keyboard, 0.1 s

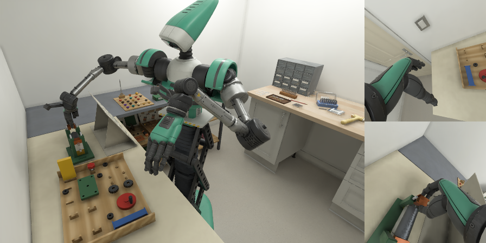R -634 605 1043, 1 100 0, -59 0 81, 23, tips 15 28 124, 25 65 125, 6 65 125, -10 42 56, -22 42 51. L -57 397 496, 0 100 0, 54 0 84, 96, tips 15 12 123, 21 -106 124, 4 -106 125, -13 -107 122, -28 -104 102. Base. Camera 1631, 1 48 88, 100 -2 0

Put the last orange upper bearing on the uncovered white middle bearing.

R> f3 x15
